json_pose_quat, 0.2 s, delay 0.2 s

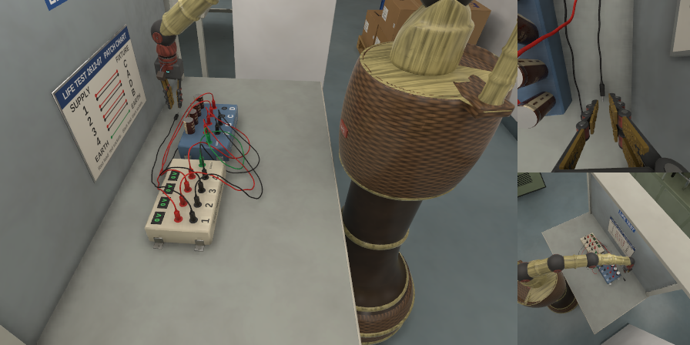R 745 -403 64, 4 -10 -99, 98 -19 6, 22. Base. Camera 522 748 730, -7 -73 -68, -100 9 0
{"arm": {"position": [0.745, -0.403, 0.064], "rotation": [0.053, 0.770, 0.635, -0.015], "gripper": 0.022}, "base": [0.000, 0.000, 0.000]}

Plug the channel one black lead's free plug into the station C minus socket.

{"arm": {"position": [0.749, -0.384, 0.044], "rotation": [0.052, 0.768, 0.639, -0.015]}}
